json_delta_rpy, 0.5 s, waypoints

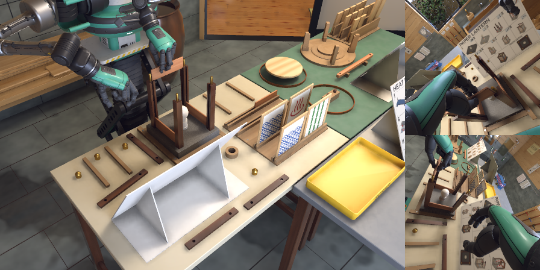R 433 -278 323, -1 0 -100, 41 91 -1, 38, tips 15 21 124, 24 73 125, 6 73 125, -10 40 66, -21 39 59. L 311 -34 280, 5 2 -100, -100 -3 -5, 0, tips 15 -38 123, 24 -53 126, 6 -54 125, -10 -43 56, -22 -41 51. Base. Camera 1241 -667 980, -55 49 -67, 66 75 1

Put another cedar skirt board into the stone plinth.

{"right": {"position": {"x": 0.1, "y": -0.1, "z": -0.1}, "thumb": {"thumb_x": 0.1, "thumb_y": -0.2, "thumb_z": 0.0}, "index": {"index_x": -0.2, "index_y": 0.1, "index_z": -0.5}, "middle": {"middle_x": -0.7, "middle_y": 0.4, "middle_z": -0.5}, "ring": {"ring_x": 0.0, "ring_y": 0.1, "ring_z": -0.2}, "little": {"little_x": 0.3, "little_y": 0.0, "little_z": 0.0}}, "left": {"position": {"x": 0.1, "y": -0.2, "z": -151.9}, "rotation": {"roll": -0.1, "pitch": -2.1, "yaw": 0.0}, "thumb": {"thumb_x": 2.2, "thumb_y": -15.6, "thumb_z": -6.0}, "index": {"index_x": -2.9, "index_y": 10.0, "index_z": -4.2}, "middle": {"middle_x": -0.3, "middle_y": 7.3, "middle_z": -4.3}, "ring": {"ring_x": -0.1, "ring_y": -0.3, "ring_z": -0.2}, "little": {"little_x": 0.7, "little_y": 0.8, "little_z": 0.9}}}
